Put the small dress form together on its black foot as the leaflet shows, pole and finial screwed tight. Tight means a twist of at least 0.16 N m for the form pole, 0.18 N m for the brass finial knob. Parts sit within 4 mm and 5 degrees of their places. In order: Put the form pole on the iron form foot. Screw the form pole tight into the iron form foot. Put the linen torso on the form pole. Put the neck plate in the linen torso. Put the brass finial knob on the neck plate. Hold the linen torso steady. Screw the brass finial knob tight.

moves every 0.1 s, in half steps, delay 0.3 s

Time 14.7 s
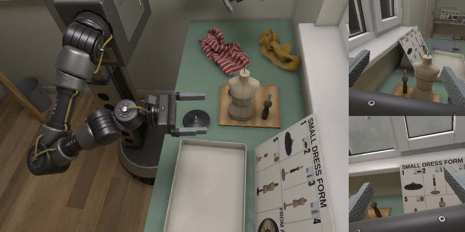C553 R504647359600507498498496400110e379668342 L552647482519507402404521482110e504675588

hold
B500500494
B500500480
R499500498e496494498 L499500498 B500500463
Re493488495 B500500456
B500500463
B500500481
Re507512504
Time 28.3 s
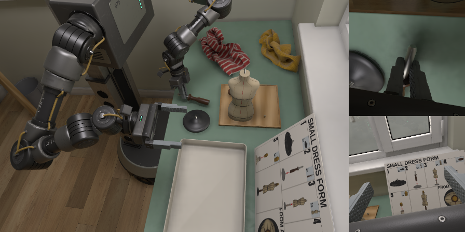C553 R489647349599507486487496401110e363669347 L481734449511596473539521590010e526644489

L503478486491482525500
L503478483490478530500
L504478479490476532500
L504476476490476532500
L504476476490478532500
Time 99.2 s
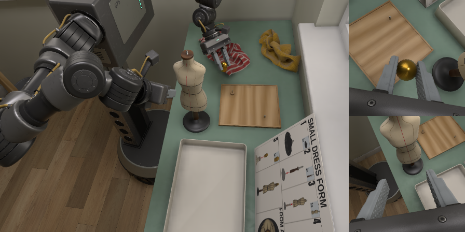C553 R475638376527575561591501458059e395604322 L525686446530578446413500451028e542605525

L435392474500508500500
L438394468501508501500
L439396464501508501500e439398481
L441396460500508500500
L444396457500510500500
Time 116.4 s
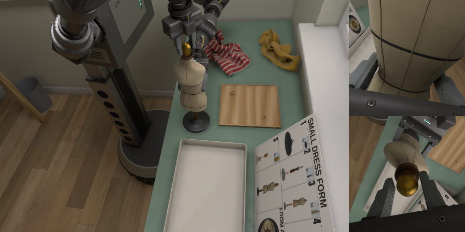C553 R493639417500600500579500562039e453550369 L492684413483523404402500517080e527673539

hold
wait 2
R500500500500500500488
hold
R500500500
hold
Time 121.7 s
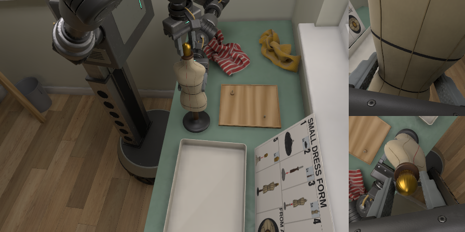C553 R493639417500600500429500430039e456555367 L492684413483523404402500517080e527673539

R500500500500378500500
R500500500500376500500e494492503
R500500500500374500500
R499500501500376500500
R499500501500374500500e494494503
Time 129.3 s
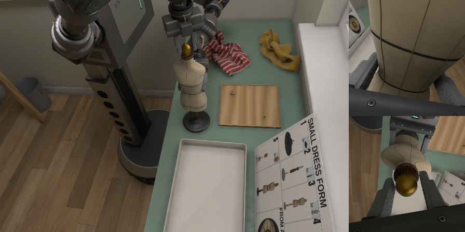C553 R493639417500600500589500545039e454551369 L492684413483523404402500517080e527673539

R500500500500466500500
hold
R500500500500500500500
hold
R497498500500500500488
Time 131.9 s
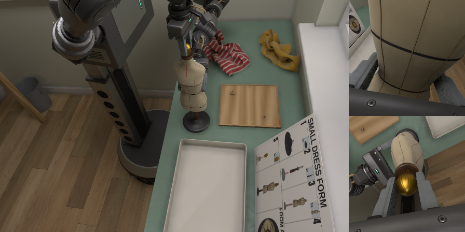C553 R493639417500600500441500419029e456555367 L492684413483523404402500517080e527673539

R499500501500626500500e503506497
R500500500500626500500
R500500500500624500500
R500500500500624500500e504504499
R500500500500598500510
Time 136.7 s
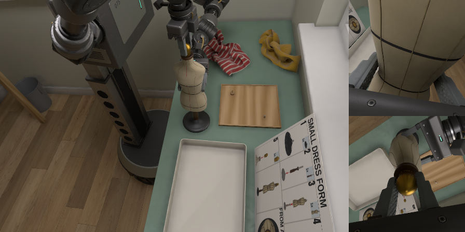C553 R493639417500600500544500590028e453551369 L492684413483523404402500517080e527673539

R500500500500614500500
R499500501500618500500e504506496
R500500500500620500500
R500500500500620500500
R500500500500620500500e503504497
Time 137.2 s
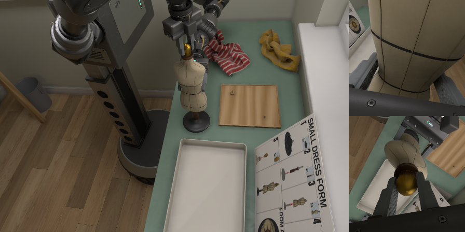C553 R493639417500600500585500553028e454551369 L492684413483523404402500517080e527673539

R500500500500620500500
R499500501500620500500
R499500501500618500500e503504497
R500500500500618500500
R500500500500620500500
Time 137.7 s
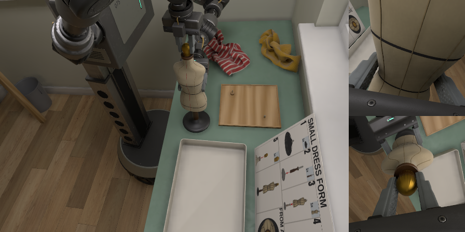C553 R493639417500600500590500457028e455552368 L492684413483523404402500517080e527673539

R500500500500620500500e503506497
R500500500500620500500
R500500500500618500500
R500500500500620500500e503504497
R500500500500620500500
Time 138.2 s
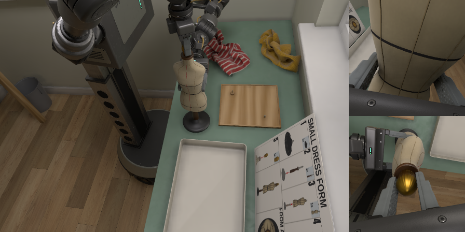C553 R493639417500600500512500401028e456554367 L492684413483523404402500517080e527673539

R499500501500618500500
R499500501500618500500e503504497
R500500500500620500500
R500500500500618500500
R500500500500618500500e504504496
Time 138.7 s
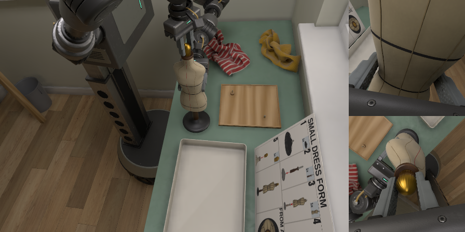C553 R493639417500600500423500436028e457555367 L492684413483523404402500517080e527673539

R500500500500620500500
R500500500500604500500
R500500500500496500500 L500500500500500500500
hold
hold
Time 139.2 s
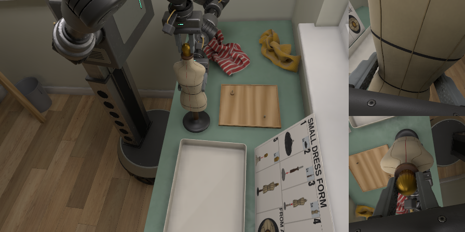C553 R493639417500600500404500530028e458556366 L492684413483523404402500518080e527672539

hold
hold
R499500501500510500500e497494503
R499500501500524500500e497494503
R500500500500534500500
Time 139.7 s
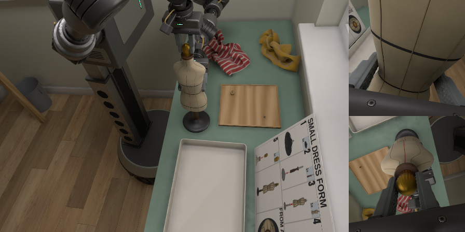C553 R493639417500600500404500529028e458557366 L492684413483523404401500517080e527673539

R500500500500534500500
R500500500500524500500
hold
hold
hold
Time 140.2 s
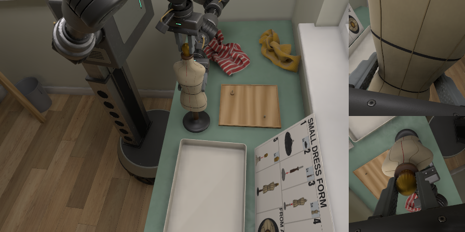C553 R493639417500600500411500546028e458556366 L492684413481523404402500519080e527672539

R499500499500502500521 L500500500500496500525
hold
hold
hold
R500500500500502500500
hold
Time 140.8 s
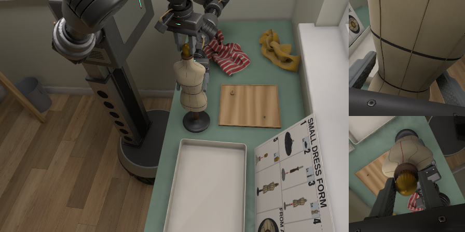C553 R493639417500600500412500548042e458556366 L492684413482523404402500518098e527672539

R500490500 L501496510
R500472500 L505492525
R499448501e469466514 L511486551
R499428501e450448524 L516480579
R496428499501500499503e448452518 L521476601
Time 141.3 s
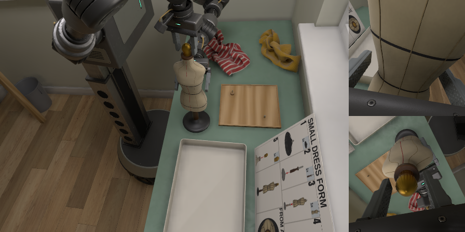C553 R493639417500600500413500549049e458556366 L492684414483523404402500518105e527672540

R492446494503500497500 L523474612
R486468483510500493516 L522472610
R479478470516500487500 L523474603
R469482457524500482516 L519478585
R459484450528500478500 L512484564
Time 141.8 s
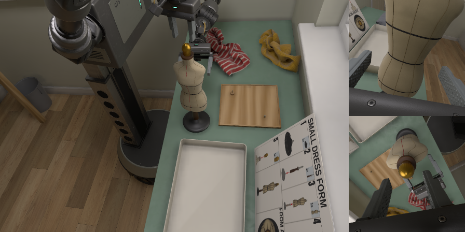C553 R492625416501600501413501549052e448547369 L496679433483523404401500517105e528666560

R455486449531500475515 L505490537
R455486449528500475500 L501496516
R465488456524500479506
R476492470517500486500
R487496484510500493500e456530476
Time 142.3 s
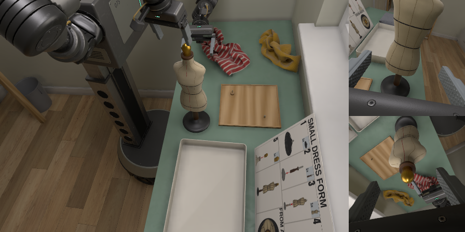C553 R485620407516597520413504549094e429557347 L500674452483523404402500517105e524658581

L503500503
hold
hold
R499500499
hold
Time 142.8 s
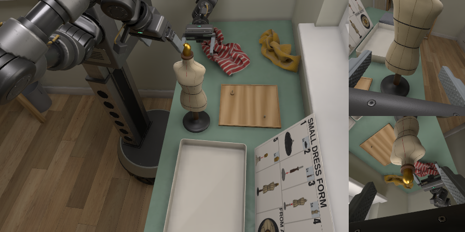C553 R479618400527591533414508550100e413569335 L500674452483523404402500517105e524658581

hold
hold
hold
hold
hold
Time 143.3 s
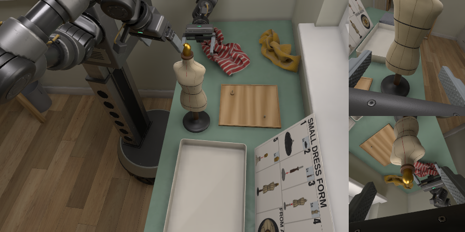C553 R479618400527591533414507550100e413568335 L500674452483523404402500517105e524658581

R500500500
hold
hold
hold
hold
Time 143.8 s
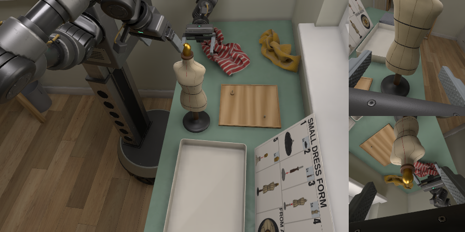C553 R479618400527591533414507550100e413568335 L500674452483523404402500517105e524658581

hold
hold
hold
hold
hold
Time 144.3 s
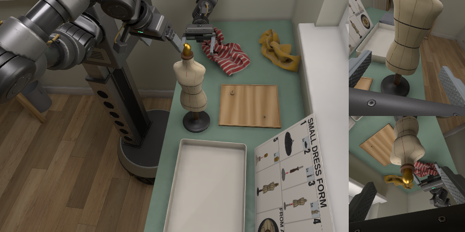C553 R479618400527591533414507550100e413568335 L500674453483523404402500517105e524658581

done
